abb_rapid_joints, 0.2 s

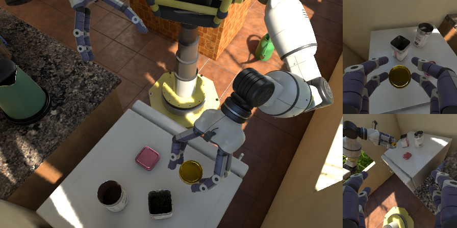R joints 76 57 -37 141 -91 77 -32, 534 -176 257, 50 60 -62, 52 -78 -33, 202, tips 29 -117 235, 29 116 235, -29 116 235, -29 -116 235. L joints 65 33 -40 102 -125 86 -70, 893 210 127, 61 -34 -71, -48 -88 0, 73, tips 29 49 235, 29 -49 235, -29 -52 235, -29 53 235. Torso joints 488. Camera 1144 222 933, -48 -14 -87, -28 96 0
T_ROB_R: MoveAbsJ [75.6,57.3,-37.2,140.6,-91.0,77.4,-32.4], vmax, fine, tool0;
T_ROB_R: g_MoveTo 201.7;
T_ROB_R: Set_thumb [29.5,-116.6,234.6];
T_ROB_R: Set_index [29.5,116.4,234.7];
T_ROB_R: Set_middle [-29.5,116.4,234.7];
T_ROB_R: Set_ring [-29.5,-116.4,234.7];
T_ROB_L: MoveAbsJ [65.0,32.7,-40.0,102.0,-124.7,85.8,-70.1], vmax, fine, tool0;
T_ROB_L: g_MoveTo 73.1;
T_ROB_L: Set_thumb [29.5,49.3,234.7];
T_ROB_L: Set_index [29.5,-49.4,234.7];
T_ROB_L: Set_middle [-29.5,-52.0,235.0];
T_ROB_L: Set_ring [-29.5,52.7,235.3];
Set_torso [487.7];

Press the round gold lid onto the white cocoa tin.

T_ROB_R: MoveAbsJ [75.4,57.4,-37.1,140.6,-91.0,77.3,-32.5], vmax, fine, tool0;
T_ROB_L: MoveAbsJ [69.6,28.8,-41.1,98.4,-125.4,88.2,-68.9], vmax, fine, tool0;
T_ROB_L: g_MoveTo 73.7;
T_ROB_L: Set_thumb [29.5,49.6,234.1];
T_ROB_L: Set_index [29.5,-49.8,234.8];
T_ROB_L: Set_middle [-29.5,-42.3,233.2];
T_ROB_L: Set_ring [-29.5,41.7,233.3];
Set_torso [488.6];
